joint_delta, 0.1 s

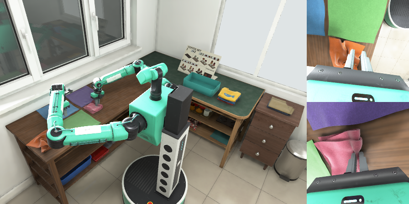R joints 97 20 -108 82 -78 68 -116, 659 -42 782, 2 15 -99, -10 -98 -15, 9. L joints 100 54 -85 98 97 -101 -51, 593 323 952, 1 -1 -100, -100 9 -1, 18. Torso joints 480. Base. Camera -528 1008 1963, 41 -69 -60, -84 -54 5

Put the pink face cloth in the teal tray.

R498498499498499498500495 L500500500499500500500500 B500500500
